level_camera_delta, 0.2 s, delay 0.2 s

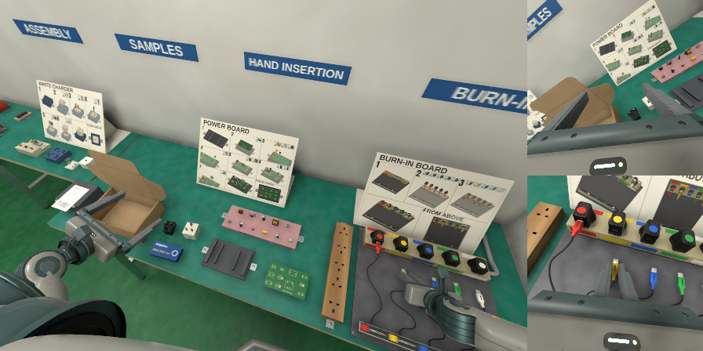R 479 820 268, 13 77 63, 98 0 -20, 15. L -375 600 392, 32 42 85, 80 37 -48, 128. Base. Camera 839, 0 75 66, 100 0 0

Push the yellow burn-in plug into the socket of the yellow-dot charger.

R498483504500502499485 L500500500500500500500 B500500500
